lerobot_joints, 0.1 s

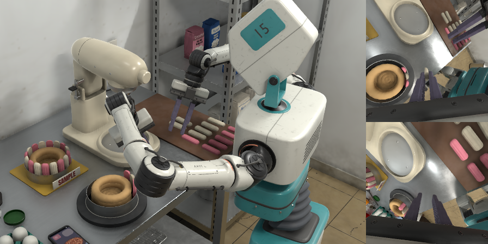R joints 101 38 -84 113 -75 72 -43, 413 -19 142, 8 45 -89, -86 -42 -29, 32. L joints 125 59 -110 104 -48 82 7, 409 194 176, -8 -45 -89, -56 -72 41, 12. Torso joints 349. Camera -344 1414 1204, 38 -75 -54, -88 -47 3
{"right_j1.pos": 100.9, "right_j2.pos": 38.2, "right_j3.pos": -83.7, "right_j4.pos": 112.6, "right_j5.pos": -75.2, "right_j6.pos": 71.5, "right_j7.pos": -43.3, "right_grip.pos": 25, "left_j1.pos": 125.0, "left_j2.pos": 59.0, "left_j3.pos": -110.1, "left_j4.pos": 103.7, "left_j5.pos": -47.7, "left_j6.pos": 81.6, "left_j7.pos": 6.7, "left_grip.pos": 9, "t1.pos": 348.6}

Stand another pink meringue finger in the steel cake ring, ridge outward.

{"right_j1.pos": 102.7, "right_j2.pos": 39.1, "right_j3.pos": -86.4, "right_j4.pos": 110.2, "right_j5.pos": -74.6, "right_j6.pos": 80.5, "right_j7.pos": -64.6, "right_grip.pos": 25, "left_j1.pos": 126.6, "left_j2.pos": 57.8, "left_j3.pos": -109.2, "left_j4.pos": 104.2, "left_j5.pos": -53.4, "left_j6.pos": 87.0, "left_j7.pos": -3.2, "left_grip.pos": 9, "t1.pos": 349.0}
